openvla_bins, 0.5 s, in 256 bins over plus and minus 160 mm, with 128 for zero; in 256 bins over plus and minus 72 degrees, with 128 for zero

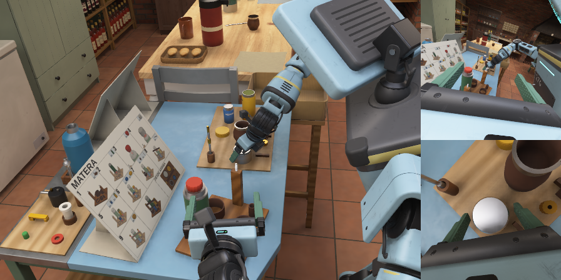R 117 45 1455, -28 52 81, 71 -45 54, 94. L 27 117 753, 5 -51 86, 99 -8 -11, 110. Base. Camera 909, -8 -82 -57

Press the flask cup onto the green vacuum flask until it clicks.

128 128 128 128 128 128 130 128 128 128 128 128 128 255 128 128 128
